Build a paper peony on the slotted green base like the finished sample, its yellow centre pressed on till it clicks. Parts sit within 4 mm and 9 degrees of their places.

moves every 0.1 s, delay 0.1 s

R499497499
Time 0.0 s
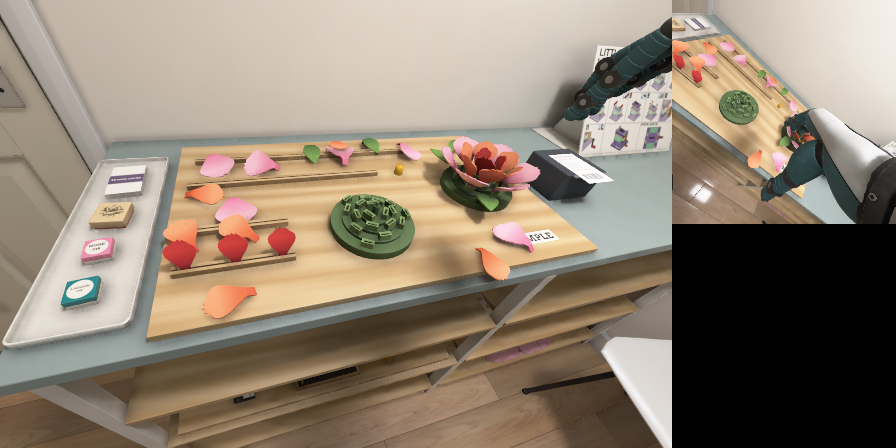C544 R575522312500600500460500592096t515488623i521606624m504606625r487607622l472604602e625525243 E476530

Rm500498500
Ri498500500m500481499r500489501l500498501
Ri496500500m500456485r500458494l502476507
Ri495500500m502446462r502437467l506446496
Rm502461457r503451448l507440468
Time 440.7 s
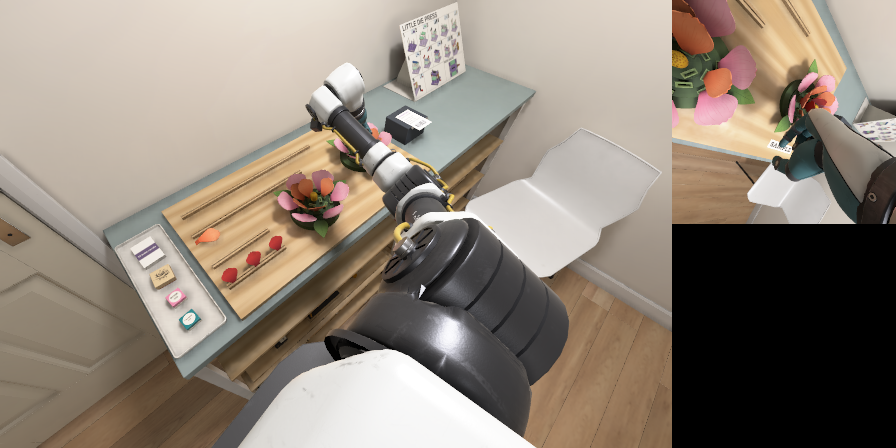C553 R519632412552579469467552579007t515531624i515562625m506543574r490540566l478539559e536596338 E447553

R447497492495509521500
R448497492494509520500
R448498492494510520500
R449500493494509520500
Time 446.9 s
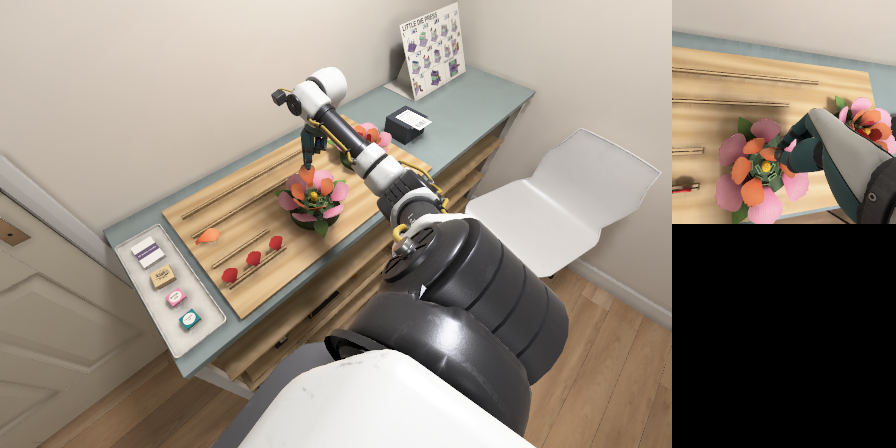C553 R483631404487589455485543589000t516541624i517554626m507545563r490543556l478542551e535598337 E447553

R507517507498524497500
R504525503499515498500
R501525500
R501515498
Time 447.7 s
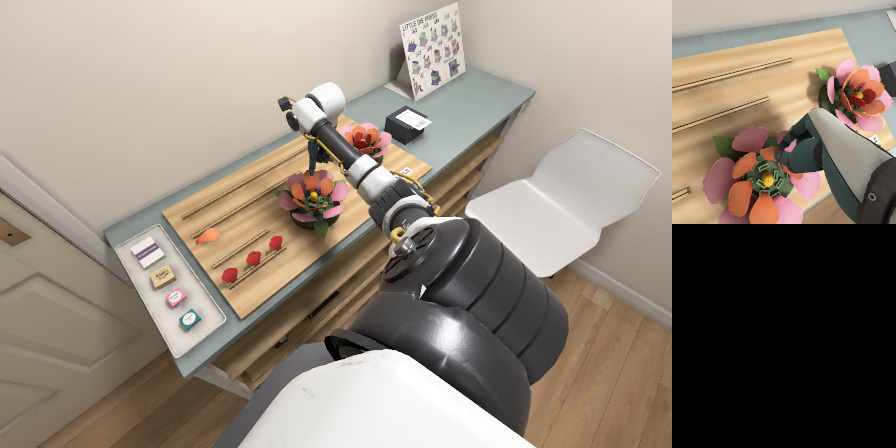C553 R485641407478588458513545588000t516541624i517553626m507545563r490543556l478542551e533602335 E447553

R499500499502497501500
R499501499503495502500
R499502499
R500502499
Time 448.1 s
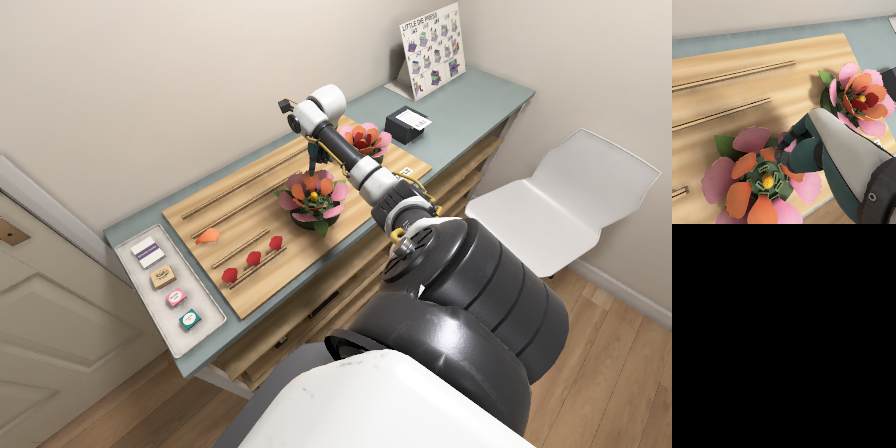C553 R485642407478589459508543590000t516541624i517553626m507545563r490543556l478542551e534602334 E447553

R500503499
R500502499
R500502499
R500502498
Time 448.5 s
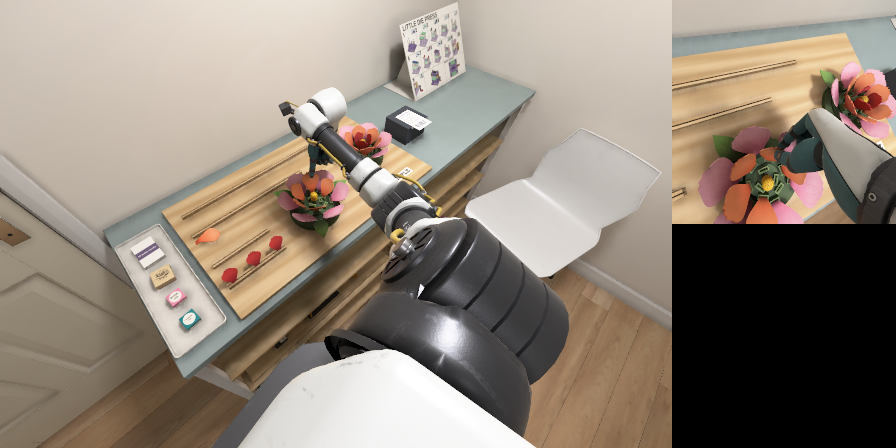C553 R485644407478589459508543590000t516541624i517553626m507545563r490543556l478542551e534602334 E447553

R500503498
R500503497
R500503498
R500502498
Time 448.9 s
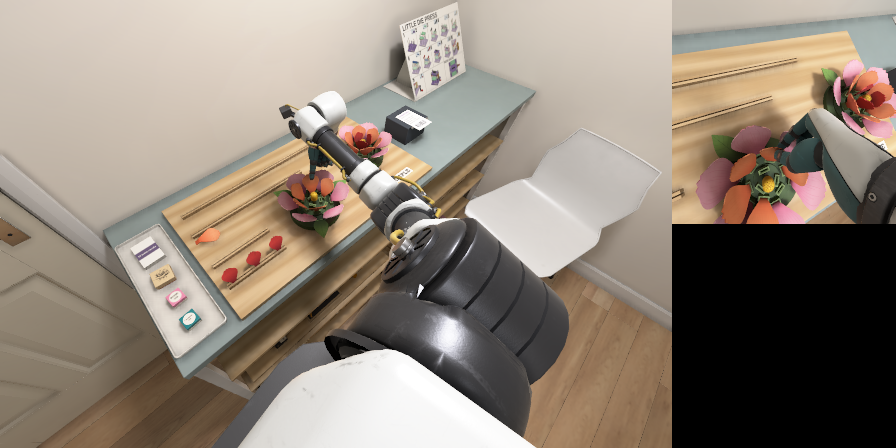C553 R485646407478589459508543590000t516541624i517553626m507545563r490543556l478542551e534603333 E447553

R500501498
hold
hold
Rt502506498i500493498
R500499499t501502499i500498499
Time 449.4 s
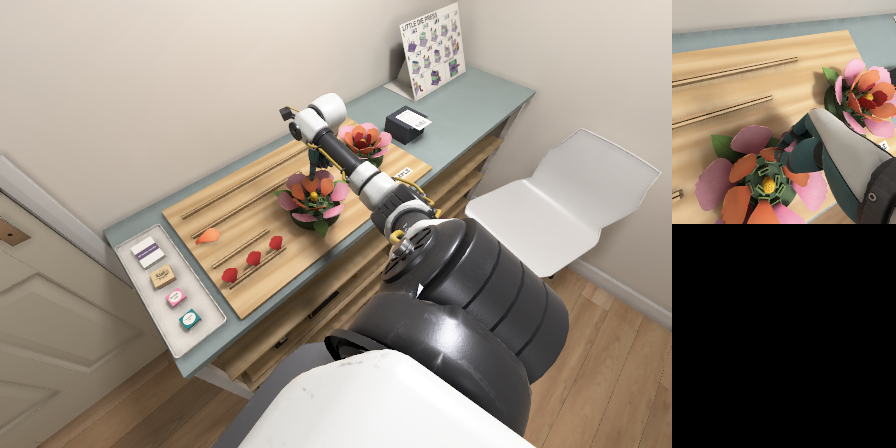C553 R485647407478589459508543590000t516541624i517554626m507545563r490543556l478542551e534603333 E447553

Rt500499500i500501500
Rt500497500i500503500
Rt500495500i500505500
Rt500493500i499507500m500501503r500498504l501498503
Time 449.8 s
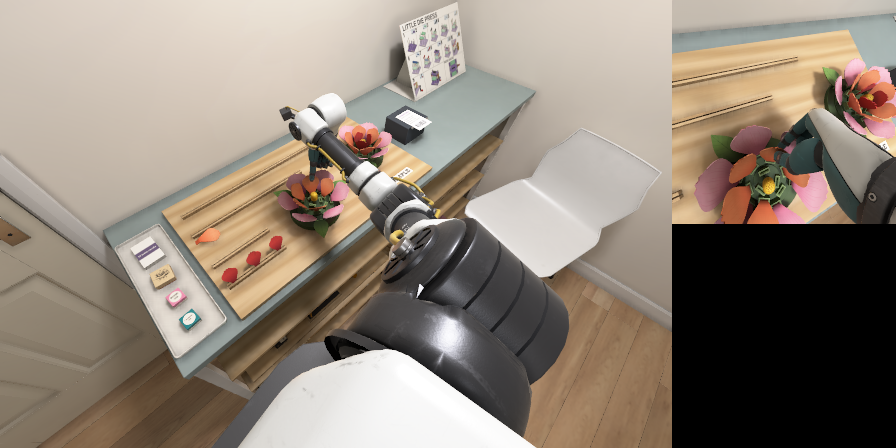C553 R485647407478589459508543590000t516537624i517556626m507545563r490543556l478542551e533603333 E447553

Ri499505500m500499504r500499504l500499503
Rt499497500i499502500m500499508r500498507l501498505
Rm500500505r500500504l500499503
Rm500501504r500500503
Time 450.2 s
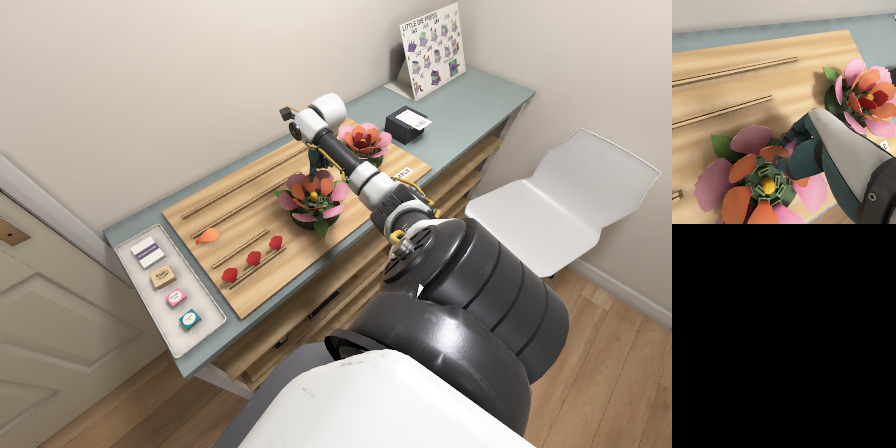C553 R485647407478589459508543590005t515532624i516561626m507544570r490541562l478540556e533603333 E447553

Rm500500502r500500502l500500502
Rm500500502r500500502
Rr500500502
Rm500500502l500500502
R501493502501500500500r500499501
R503484509r500499501l501500501
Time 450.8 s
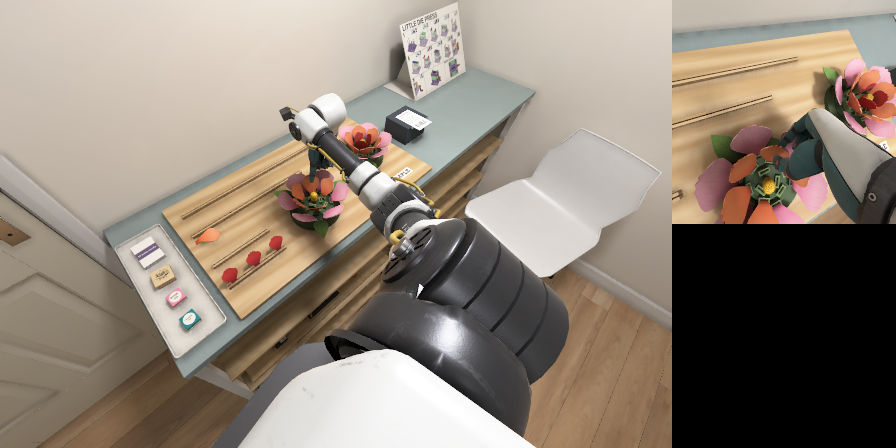C553 R485647407478589459508543590005t515532624i516561626m507544574r490541565l478540559e533603333 E447553

R502472511t500489500i499512500
R495462506501498502500t500488500l501499501
R482466496502495504500
R467482486504491507500
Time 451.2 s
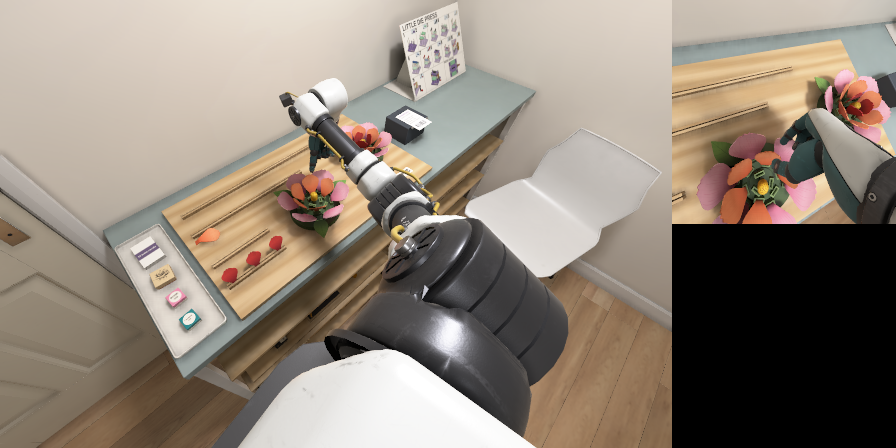C553 R484636411477589460505542591020t515523624i515571626m507544574r490540566l479539560e532599336 E447553

R456498478505489509500
R453508475506489510500
R454511474506489511500
R456512473506489511500
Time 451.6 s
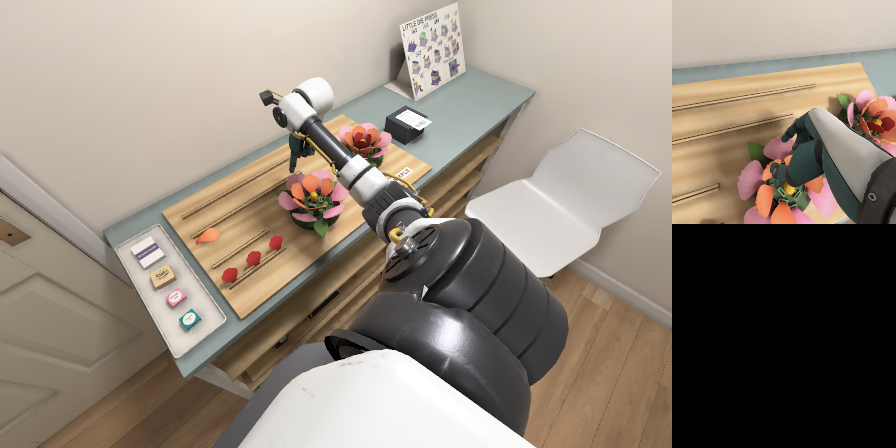C553 R467636403472589463487535593023t515521624i515573626m507544574r490540566l479539560e528606331 E447553

R457512472506490511500
R457512471506490512500
R458512470506491512500
R459512470506491512500
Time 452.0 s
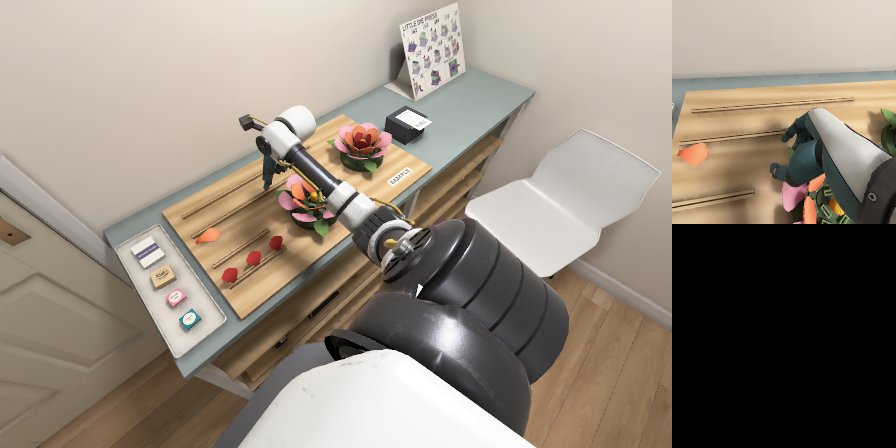C553 R449641392463586466469523592023t515521624i515573626m507544574r490540566l479539560e523614323 E447553

R459512468506491512500
R459512468506492512500
R460512468506493512500
R461513467506493512500
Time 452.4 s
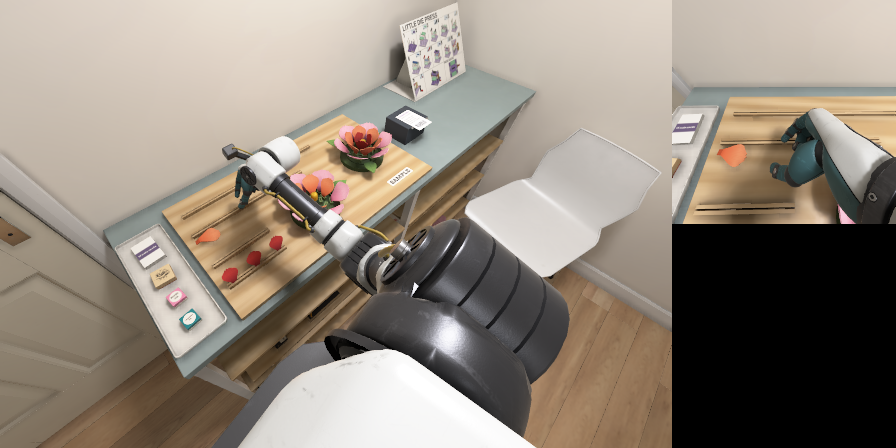C553 R431647380453582468455509589023t515521624i515573626m507544574r490540566l479539560e517621312 E447553

R464516468507493512500
R468521471506494511500
R477524479504497508500
R489523489
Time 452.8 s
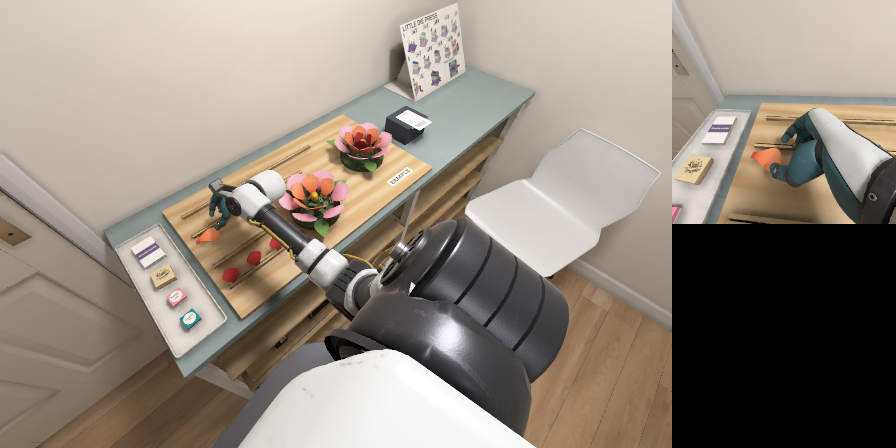C553 R417654368444577470447494585023t515521624i515573626m507544574r490540566l479539560e511626302 E447553

R498517496
R501508499500500500500
hold
hold
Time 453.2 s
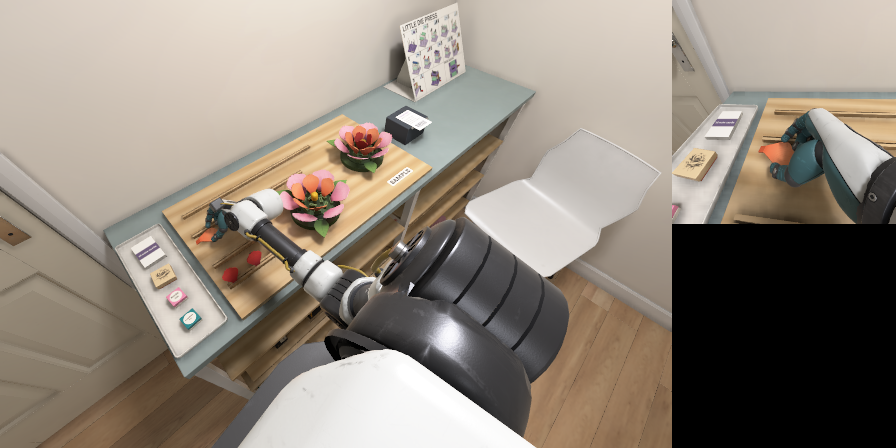C553 R415661367442576470447493584023t515521624i515573626m507544574r490540566l479539560e510626300 E447553

hold
R500499498500500499500
R500501498
R500505499499500499500
R500507499
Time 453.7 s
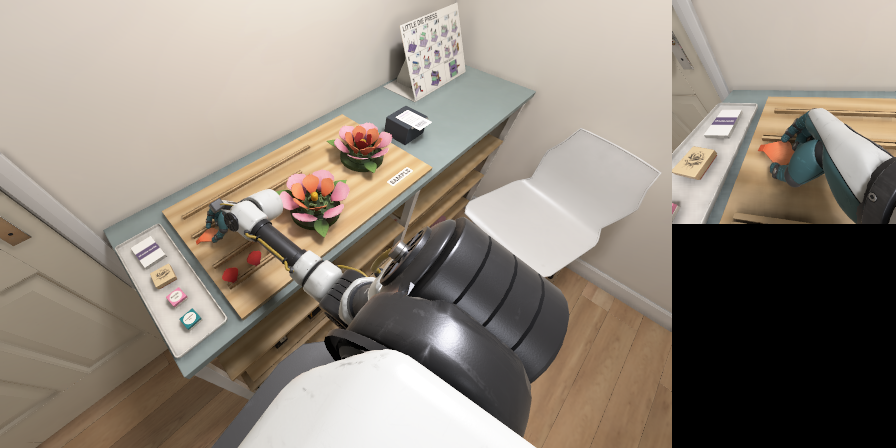C553 R416662367443577470447494584023t515521624i515573626m507544574r490540566l479539560e510626300 E447553

R500507499500500500500
R500506499
hold
hold
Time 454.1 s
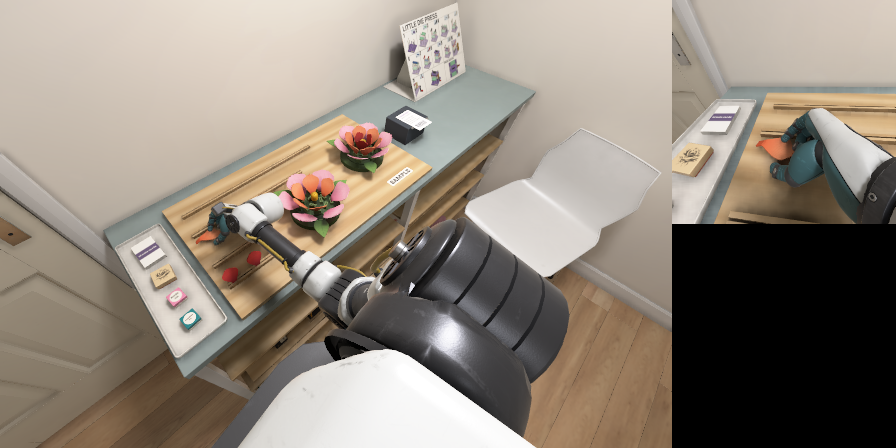C553 R415664367443576469447494584023t515520624i515573626m507544574r490540566l479539560e509626300 E447553

R500500498
Rt500506500i500494500
R500499498
Rt500506500i500493500
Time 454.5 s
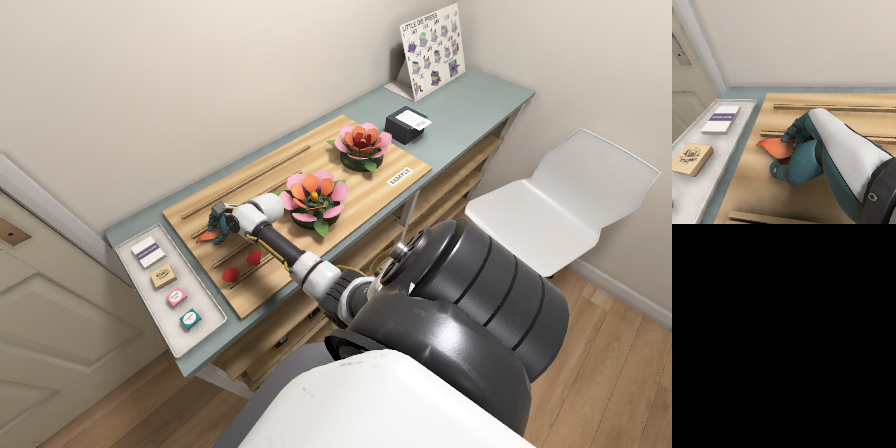C553 R415664367443576470447494584018t515524624i515570626m507544574r490540566l479539560e509626300 E447553

Rt500505500i500493500
Rt500499500i500493500
Ri501492500
Ri501491499
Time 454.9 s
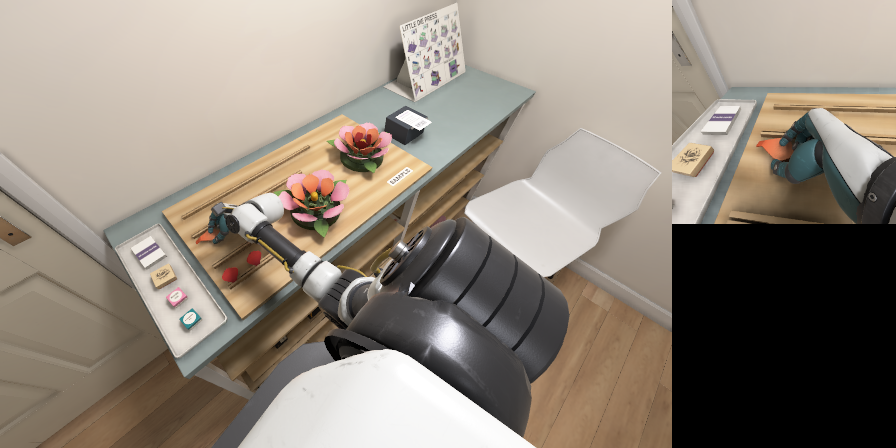C553 R415664367443576470447494584014t515524625i515563626m507544574r490540566l479539560e509626300 E447553

Ri501491499
Ri501491499
hold
Rt500504499
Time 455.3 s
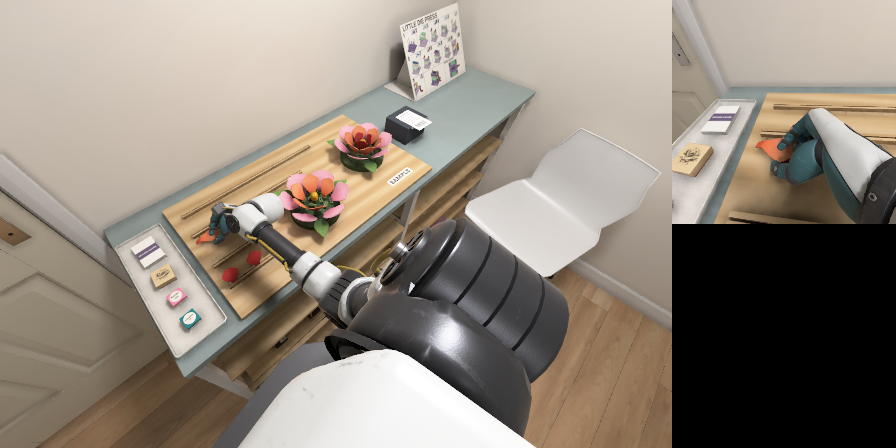C553 R416664367443576470447494584010t515524625i517554626m507544574r490540566l479539560e509626300 E447553

Rt501511498i501492497m500499498r500500498l500501498
Rt500512498i501491496m500500497r500500497l500500497
Rt501508498i501494497m500500497r500500497
Rt501508498i501495498m500500497r500500497l500500497
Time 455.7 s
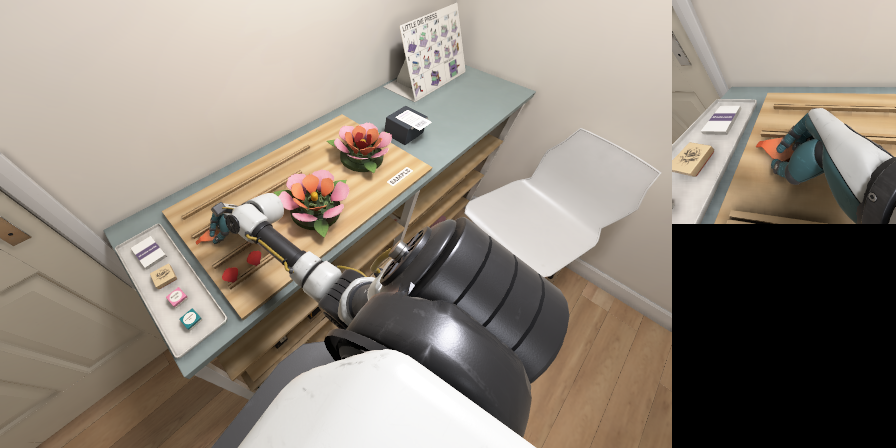C553 R415664367443576470447494584006t515527624i517551624m507544571r490540563l479539557e509626300 E447553

Rt501509498i501495498m500500497
R499498500t501511498i501492498m500500497r500501498
R499497500t501513497i501491497m500500497r500501498l500501498
R499495499t501514497i501489496r500501498
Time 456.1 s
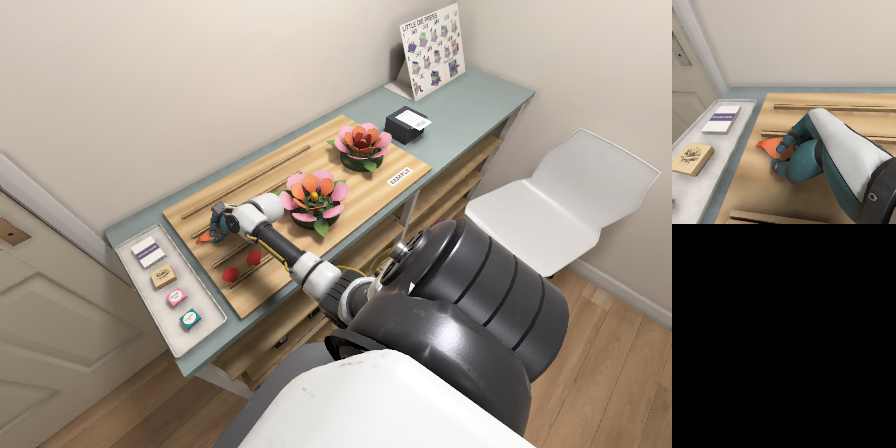C553 R415664367443576469447494584004t515527624i517549625m507544567r490541561l478540555e509626300 E447553

R500494499t501516496i502488495m500500498r500501498
R500494499t502516496i502489495m500501498r500501498l500501498
R500494500t502516495i502489495m500501498
R500493500t502516495i502488495m500500498r499501498
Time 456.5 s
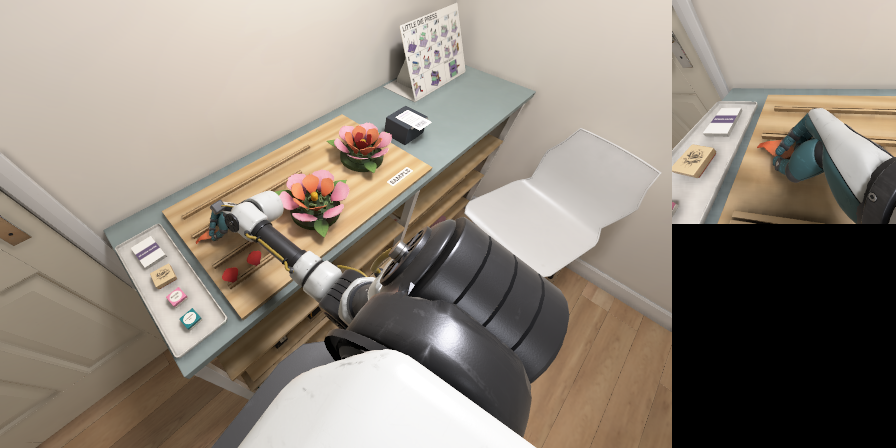C553 R416662367443576469447494584000t515532624i518546624m507545565r490542558l478541552e510626300 E447553

R500493499t501510497i501492497
R499493499i499498499
R499493499t501503500i499502501m500500501r500500501l501500501
R499493499m500500503r500499502
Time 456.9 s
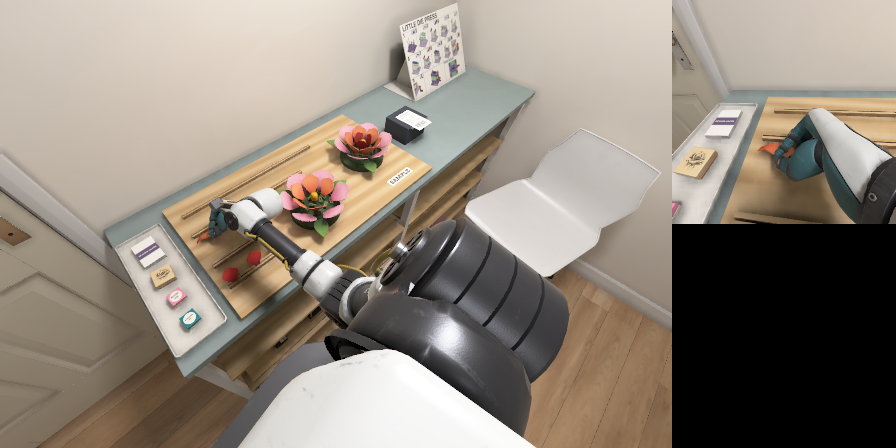C553 R416660367443576469447494584000t513535623i518543623m507544564r490542557l478541552e510626301 E447553

R500495499i499503501m499499510r500498508l501498507
R500493499t503512497i501495498m500499506r500499505l500498504
R500493499t504519495i502489495m500501500r500501500l500500501
Rm500500497r500500497l501501498
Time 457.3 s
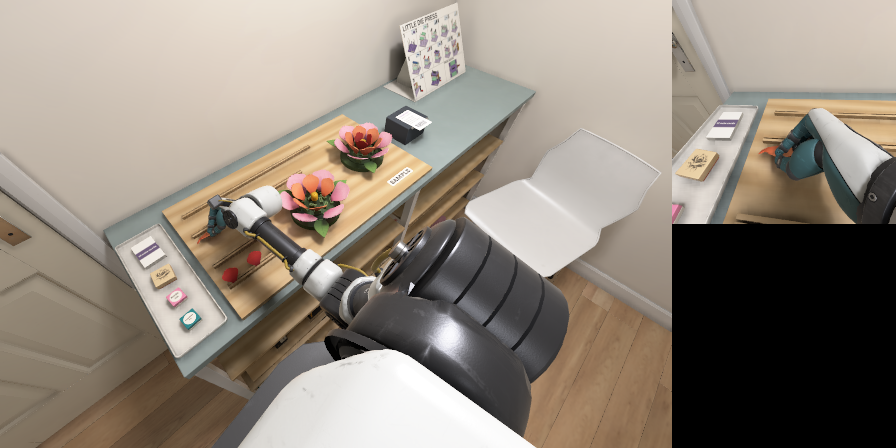C553 R416658367443577470447494584000t512536624i518544623m506544570r490541563l478539557e510626301 E447553

Rt505518495i502489495m500500497r500500497l501501498
R500498499t505516495i502491496m500500497r500501497l501501498
R503486500t504506498i501500500m500500497r500501497l500500498
R506469501t503503499i500503501m500500497l500500498
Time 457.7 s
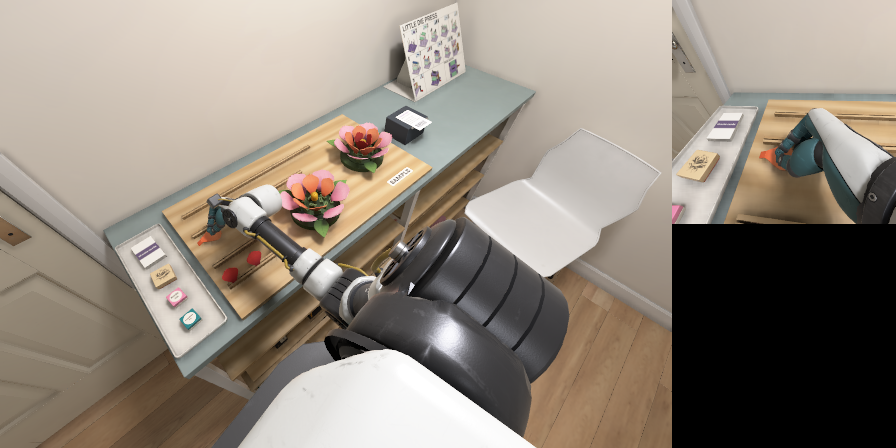C553 R416656367443576469447494584000t511537624i518545623m506544566r490542559l479541554e511626301 E447553

R512459503m500500499l500500499
R518460504i500502500m500500501r500500501l500500501
R520465505m500500502r500500502
R517471505t503503499m500500502
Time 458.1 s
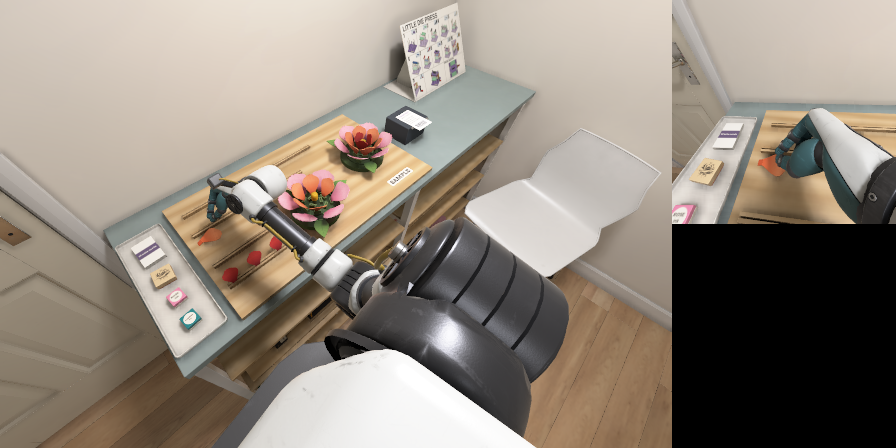C553 R422641369443577470447494585000t512536624i518546624m506544566r490542559l478540554e517625306 E447553

R511481503i500502500m500500502
R504491500i500503501l501500501
Rt502504499
hold
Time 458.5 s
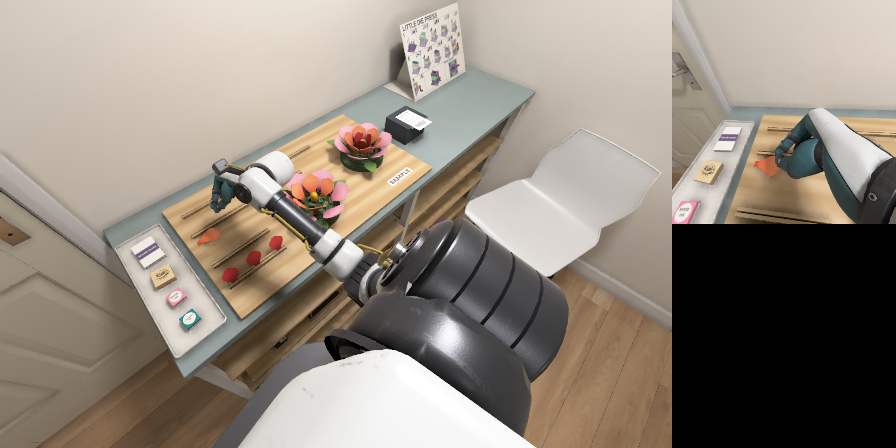C553 R425637370443577470447494584000t512536624i518546624m506544568r490542560l479540555e520624308 E447553

Ri500502500
Rt502503499i500502500
hold
R500499500
R500499500
hold
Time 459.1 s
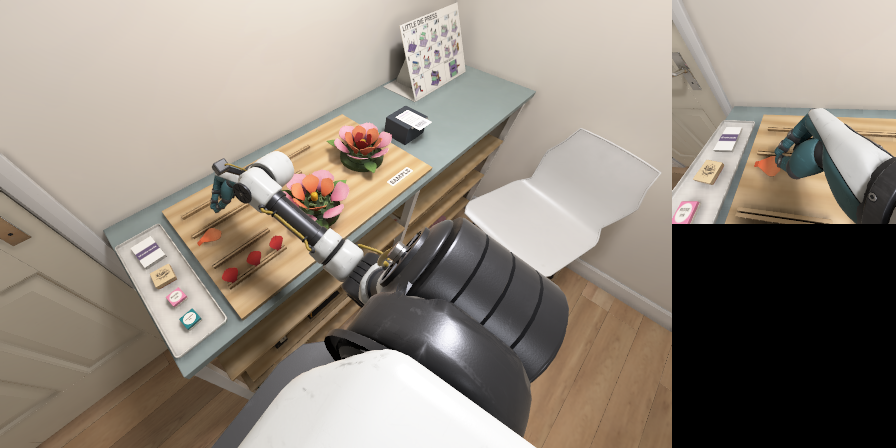C553 R425637370443576469447494584000t512536624i519546624m506544568r490542560l479540555e520624308 E447553

hold
B500499501
Ri500503500 B499494506
B499487513
Rt502503499i500503500 B498478521
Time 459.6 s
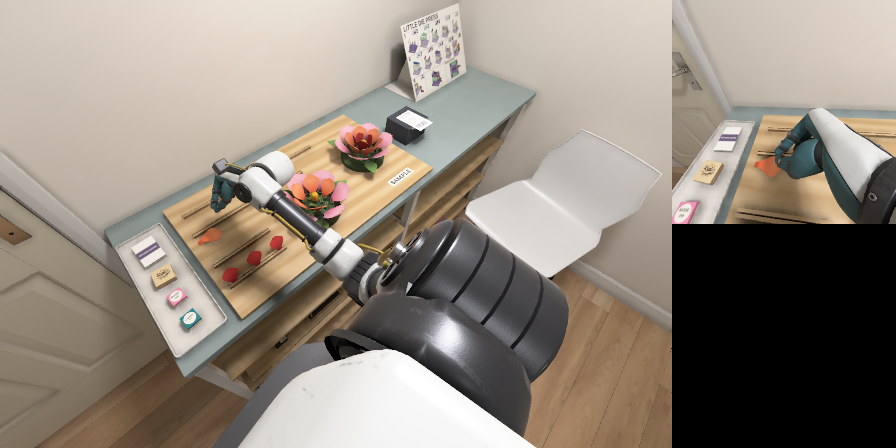C553 R425637371443577470447494584000t512536624i519546624m506544568r490542560l479540555e521624311 E447553

Ri500503500 B497471529
Ri500504500 B497464535
B497459540
B496456543
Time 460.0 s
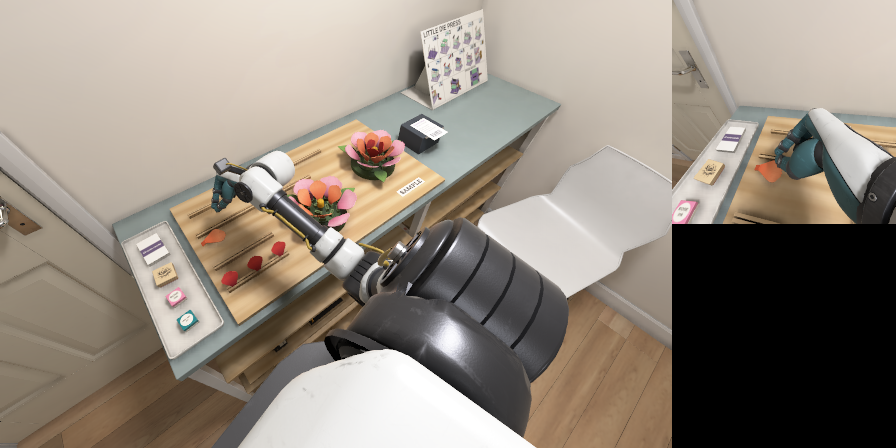C553 R425637371443577470447494584000t512536624i519546624m506544568r490542560l479540555e521623312 E447553

B496456544
B497456545
B497457543
B497460539
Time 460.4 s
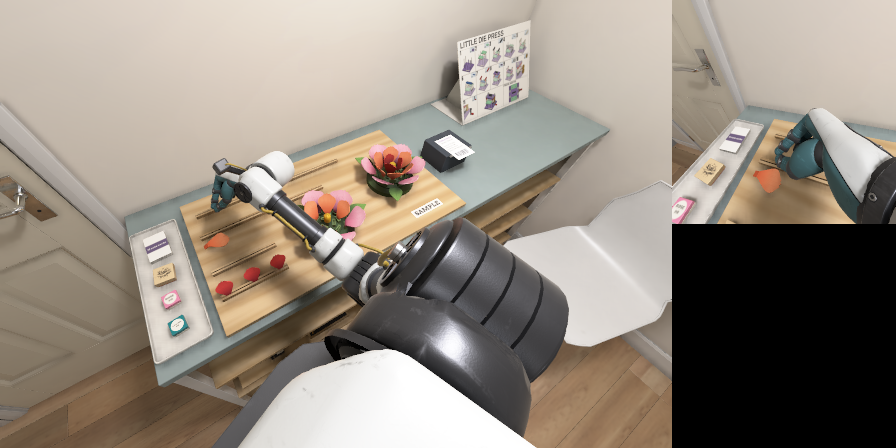C553 R425637370443576469447494584000t512536624i519546624m506544568r490542560l479540555e520624310 E447553

B497465535
B497471529
B498479522
B499487514
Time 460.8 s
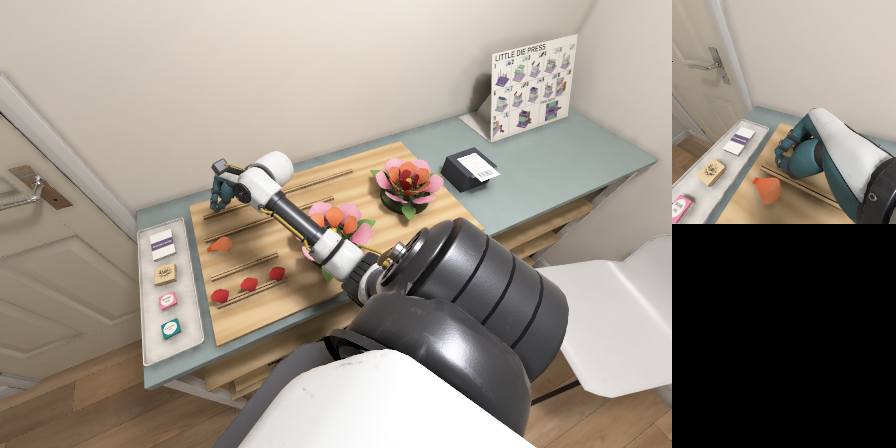C553 R424637369443576469447494584000t512536624i519546624m506544568r490542560l479540555e519624308 E447553

hold
hold
hold
hold
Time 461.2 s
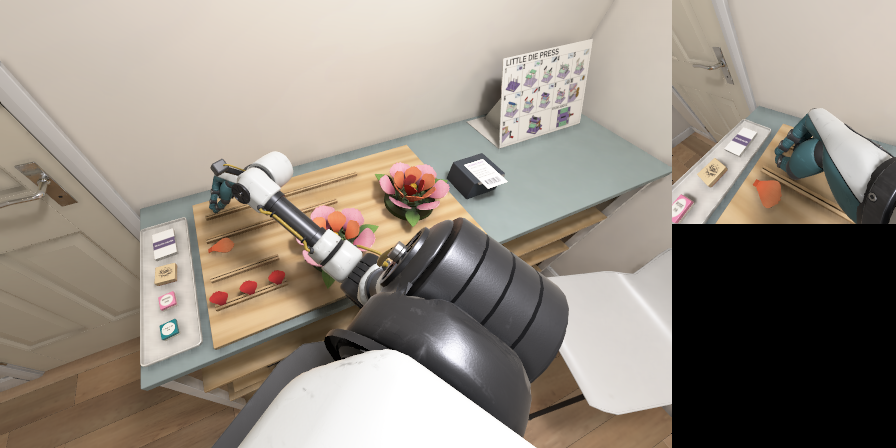C553 R424637369443577469447494584000t512536623i519546624m506544568r490542560l479540555e520624308 E447553

hold
R499502497505494495500t502502499r500499500
R495504493510487490500t502497500i500510502m500500502r500499501l500500501
R492506490513481486500t501488501i498522503m500500504r500498503l500500502
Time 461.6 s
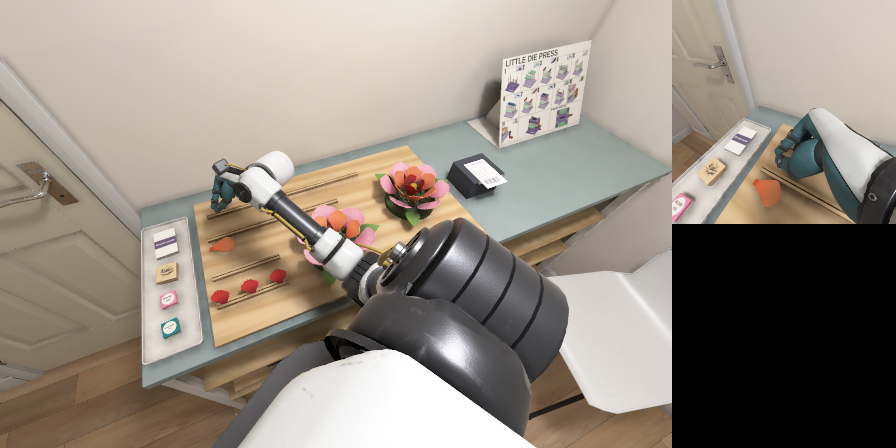C553 R424638369448580470442493581000t512535623i519546624m506544568r490541560l479540555e517623308 E447553

R492508489514478484500t501482501i499527502m500500506r500499505
R493508488515476484500i497525500l500500502
R494508488515476484500i498512499r500500502
R495508489514476484500t501498500r500500501l500500502
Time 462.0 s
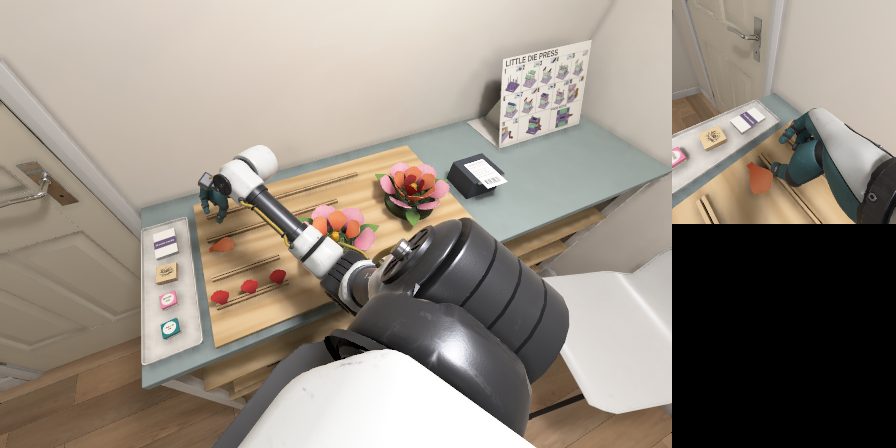C553 R423642366476594476419494558026t514519624i516576627m506544574r490540565l478540557e506621308 E447553

R496508489513475484500i500499499
R496509489513474484500i500499499l500499501
R497511489513475485500t500501500
R497517489512476486500
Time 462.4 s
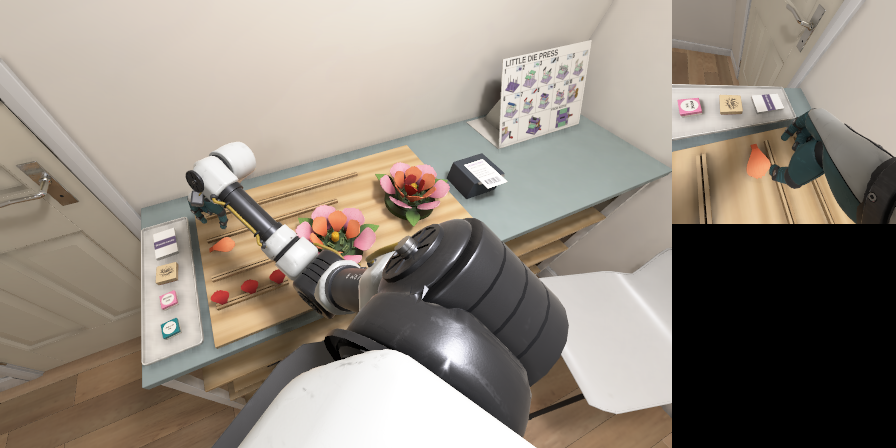C553 R422647362504599490404506526027t514518624i516575625m506544574r490540566l478540559e494618305 E447553

R498522490510478487500t500501500i499499500
R499525494506486492500l501500501
R500523497502494497500
R501514499
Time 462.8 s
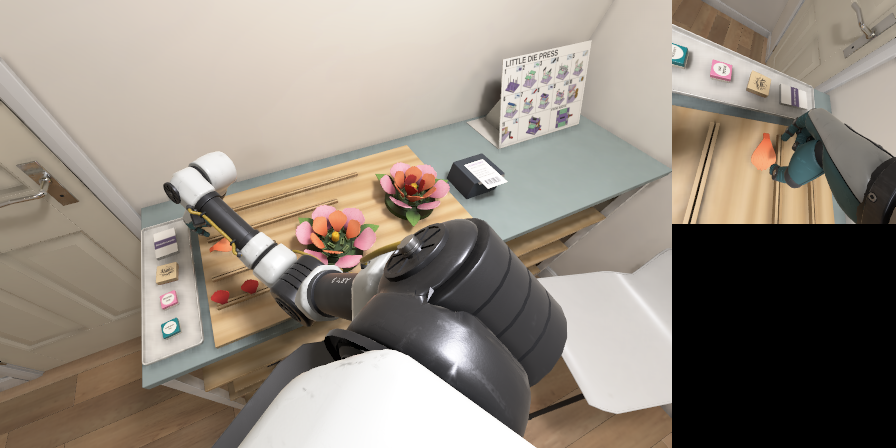C553 R422656360519598504402519503026t515519624i515575625m506544574r490540566l479539560e489617303 E447553

R501504499
hold
hold
hold
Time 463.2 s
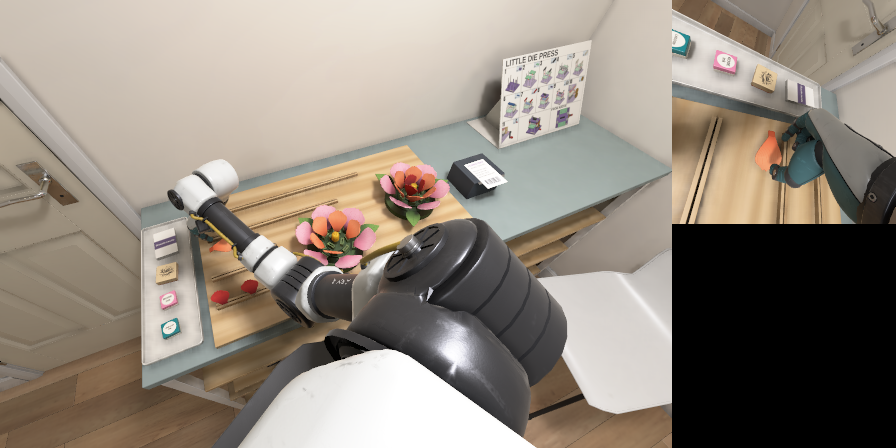C553 R422659360519598504402519502026t515519624i515575625m506544574r490540566l479539560e489618302 E447553

hold
hold
R500498498
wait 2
R499500497501500500500
R498502496
R498504497
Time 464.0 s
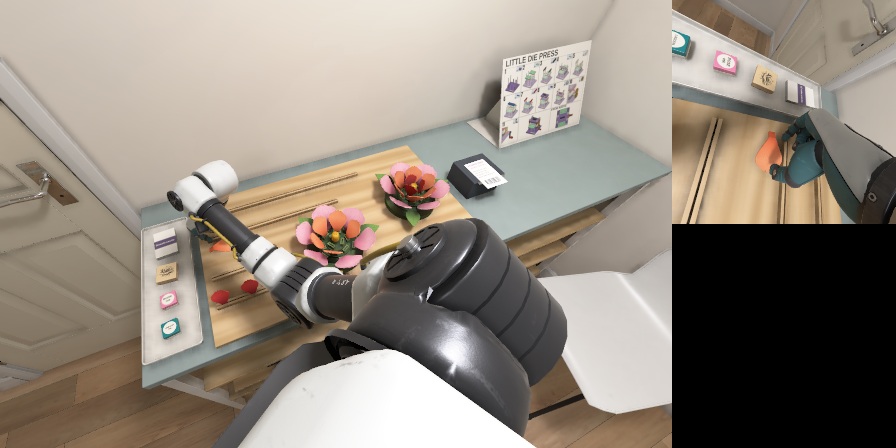C553 R422660359519598505402519503026t515519624i515575625m506544574r490540566l479539560e489618301 E447553

R499505498
R500504499
R500504498
R500503498
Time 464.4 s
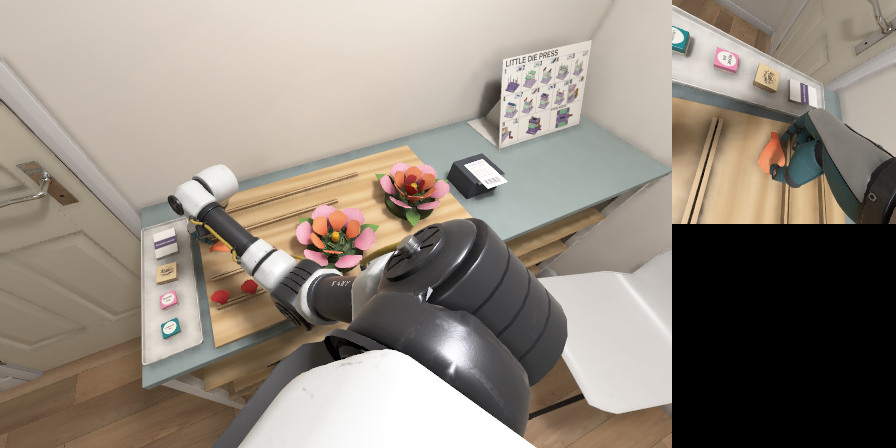C553 R422662359519598505402519503026t515519624i515575625m506544574r490540566l479539560e489618301 E447553

R500502498
R501500497
R501499495500501500500
R502498493497503500500
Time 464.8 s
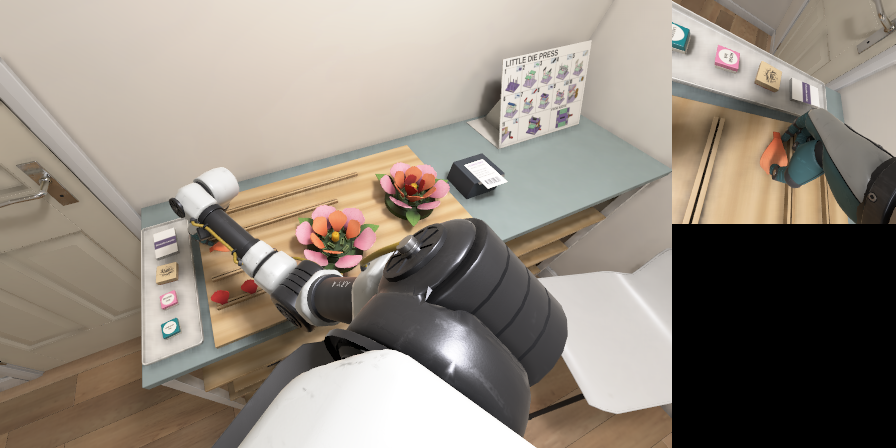C553 R422663359519598505402519503026t515519624i515575625m506544574r490540566l479539560e489618300 E447553

R503498492494506500500
R504498491491509500500
R504498490490510501500
R505498490490510502500
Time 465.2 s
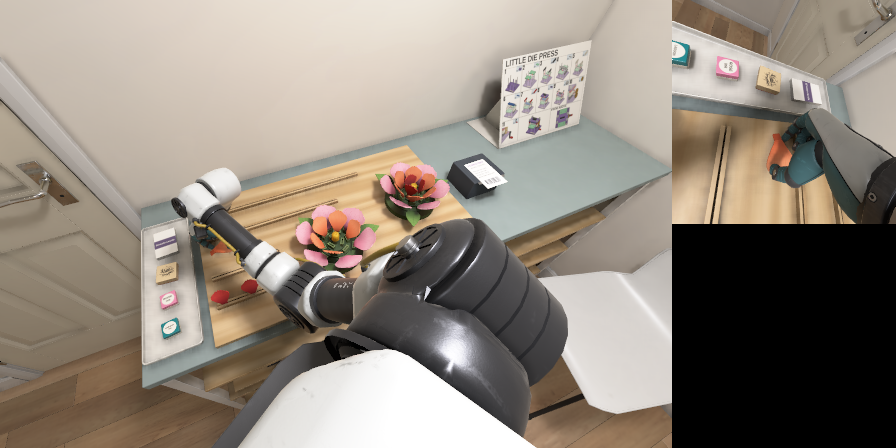C553 R423663355518598492403519512026t515519624i515575625m506544574r490540566l479539560e491619301 E447553

R506499490490511502500
R506499491490511502500
R506499491490510502500
R506498492490509502500
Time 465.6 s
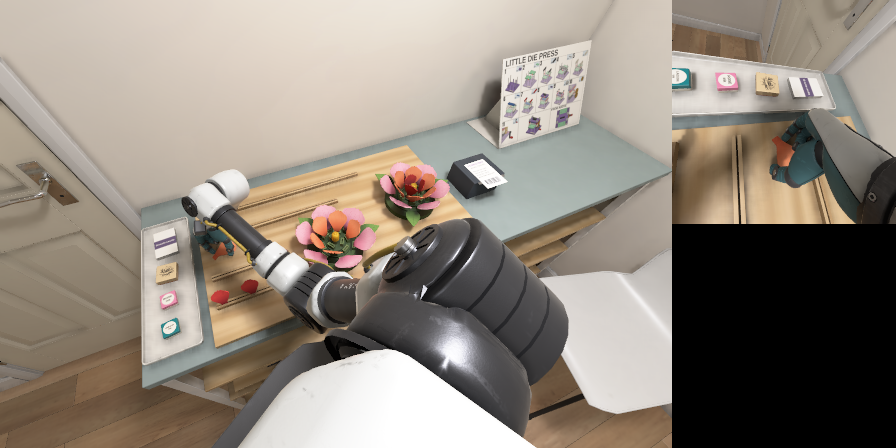C553 R425663351513596476405519523026t515519624i515575625m506544574r490540566l479539560e496621301 E447553

R507499493491509502500
R506499493492508502500
R505498494493507502500i500501500
R502492499496504502500
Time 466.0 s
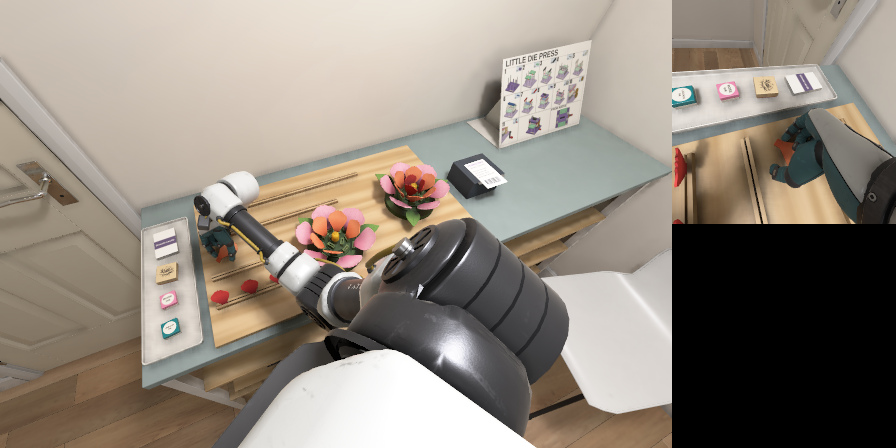C553 R427663348507593463407520532026t515519624i515575625m506544574r490540566l479539560e500623302 E447553

R500488503497502502500
R499489507496502506500
R501495509493504509500
R502499512491505511500
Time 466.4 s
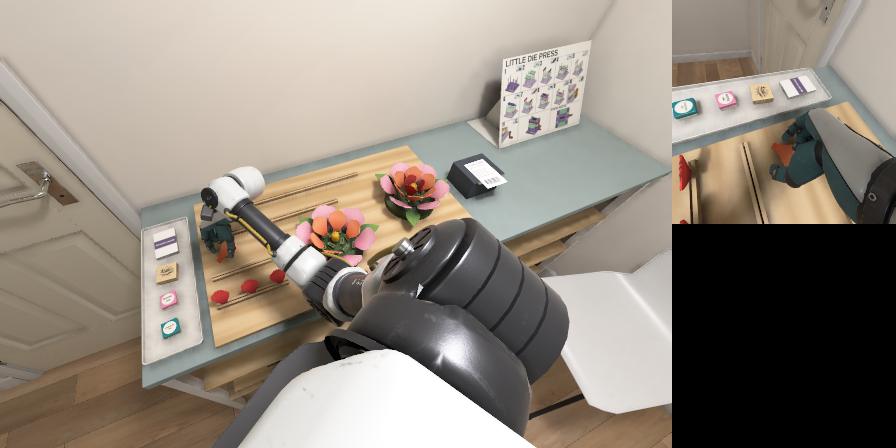C553 R427660351498590457407515535026t515519624i515576625m506544574r490540566l479539560e504622306 E447553

R503499514490506512500
R502499514490506513500
R502499513491505512500
R501499510492504510500
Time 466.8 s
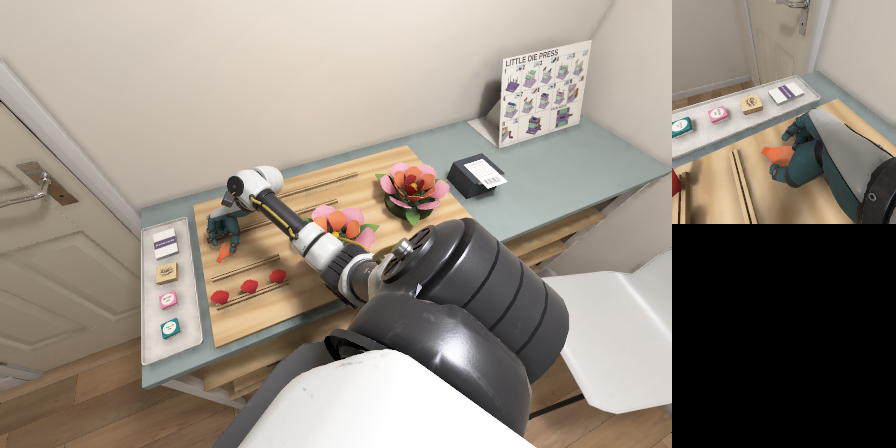C553 R427660356480582446409505540026t515519624i515576625m506544574r490540566l479539560e511620313 E447553

R501499508494503507500
R501499504497502504500
hold
hold
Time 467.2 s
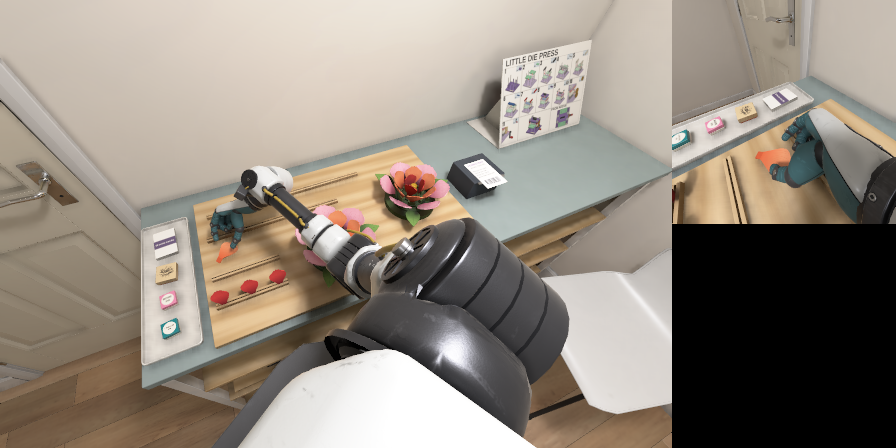C553 R427660358473577442410501543026t515519624i515576625m506544574r490540566l479539560e513619315 E447553

hold
R500486499500501500500
R500476499500502501500
R502484499500504500500
R503503497500505500500
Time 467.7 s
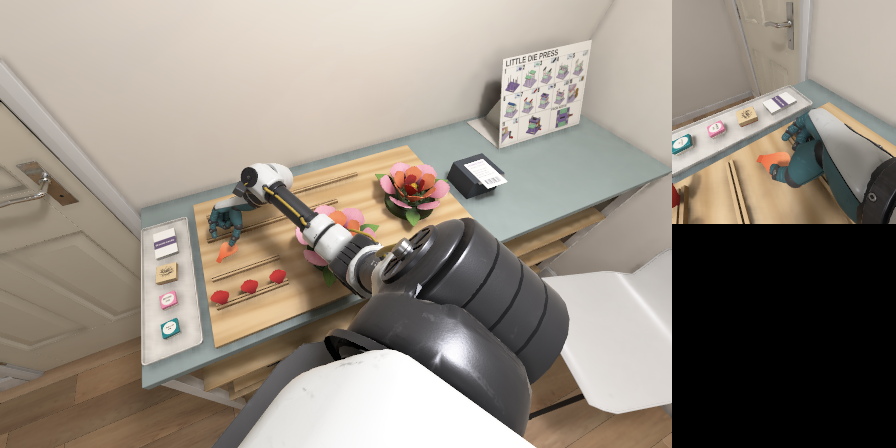C553 R427655359471577443410500545026t515519624i515576625m506544574r490540566l479539560e515619315 E447553

R502514497
R500515498
R500510498
hold
